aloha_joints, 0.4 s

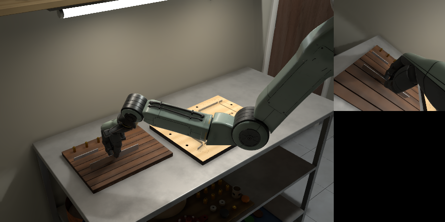R joints -40 23 76 -22 -69 38, 613 371 59, 0 0 -100, 100 7 0, 0, tips 19 47 148, 31 64 149, 8 64 150, -13 50 70. Torso joints 737. Camera -299 771 798, 71 -49 -50, -57 -82 -1
[-0.697, 0.400, 1.329, -0.392, -1.207, 0.670, 0.00, 0.019, 0.047, 0.148, 0.031, 0.064, 0.149, 0.008, 0.064, 0.150, -0.013, 0.050, 0.070, 0.737]

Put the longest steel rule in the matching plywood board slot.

[-0.697, 0.401, 1.339, -0.391, -1.218, 0.665, 0.00, 0.020, 0.056, 0.145, 0.030, 0.059, 0.148, 0.008, 0.059, 0.147, -0.013, 0.052, 0.067, 0.737]
